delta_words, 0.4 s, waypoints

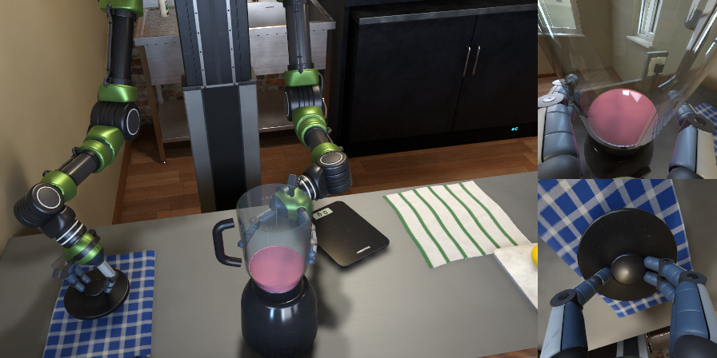R -423 817 725, -2 100 1, -96 -2 27, 42, tips 0 -29 144, 12 30 146, -12 30 146. L -6 647 662, -29 18 -94, -96 0 29, 121, tips 0 67 146, 12 -73 147, -12 -70 147. Camera 892, -2 59 81, 100 3 0

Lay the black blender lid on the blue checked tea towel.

R left 1 down 16 tipaway 0 close 15t500523493i500480495m500481495 L right 0 close 14t500474504i500519505m500524505
